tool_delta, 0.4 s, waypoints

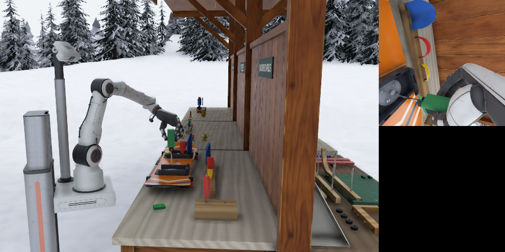R -108 417 1998, 6 69 -72, 99 4 12, 36, tips 19 37 176, 29 94 178, 6 94 178, -17 93 173, -39 92 154. Base. Camera 677, 0 17 99, 100 0 0

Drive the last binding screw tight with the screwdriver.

R487488501507500506485t497530491i500482494m500491497r501495499l500500500 B500500500
